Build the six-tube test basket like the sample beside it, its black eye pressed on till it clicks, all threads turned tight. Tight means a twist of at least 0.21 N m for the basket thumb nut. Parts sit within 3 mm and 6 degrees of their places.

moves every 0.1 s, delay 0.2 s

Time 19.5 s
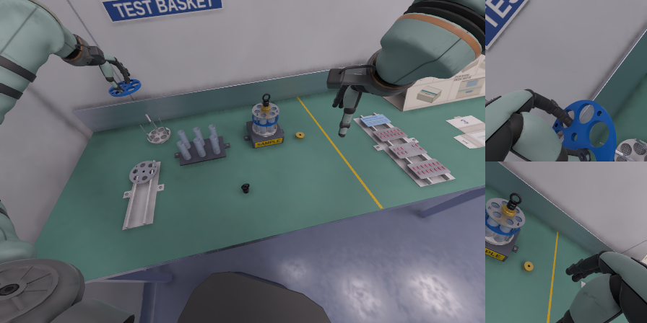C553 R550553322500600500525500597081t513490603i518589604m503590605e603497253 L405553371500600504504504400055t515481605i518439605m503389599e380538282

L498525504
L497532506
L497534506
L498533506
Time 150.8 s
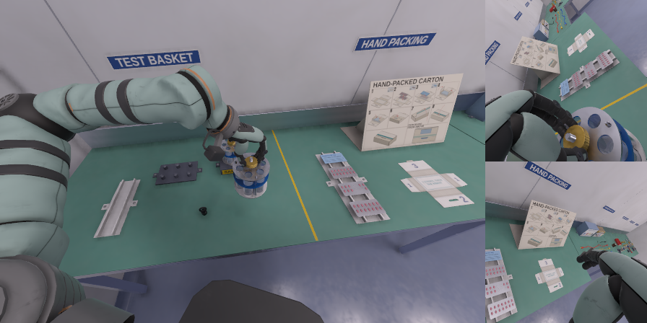C547 R575509298500600500581500558081t513469589i518610590m503610591e604484229 L503567317500600501411500455022t513479604i520443606m505445606e408533311

R500478499e496477498 L500477499e500477494
R500479500e496477498 L500478499e500478495
R500480500e496478499 L500478499t504472489i497518493e500478495
R501483500500500500500e497480499 L500481499e500480496
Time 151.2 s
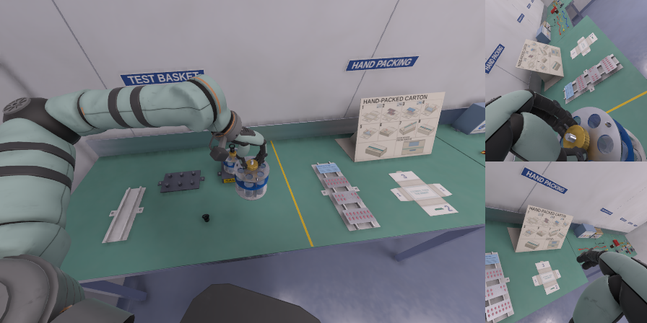C545 R577511303500600500582500558081t513469589i518610590m503610591e604485232 L504569322500600501410500455022t513479604i520443606m505445606e410534313

R501488500e499482500 L500487500e500484497
R500494500500500500500
hold
R500500499
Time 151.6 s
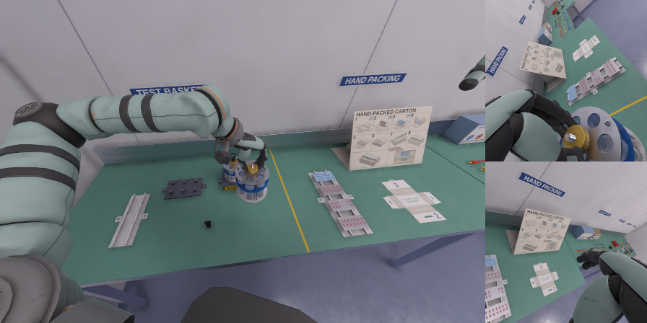C544 R578514307500600500582500558081t513469589i518610590m503610591e603485234 L505572326500600501410500455022t513479604i520443606m504445606e411535315

L500495499500500500500
hold
hold
hold
